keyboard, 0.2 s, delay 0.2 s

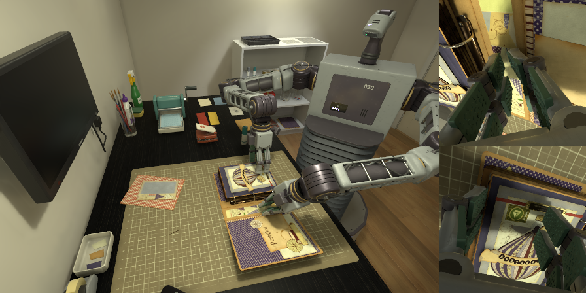R 152 561 654, 3 99 -13, 20 -14 -97, 67. L 163 598 476, -39 86 33, 33 47 -82, 14. Camera 626, 0 59 81, 100 0 0

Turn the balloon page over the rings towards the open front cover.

R> d2 r28 s8 k6 l2 x2 L> x1
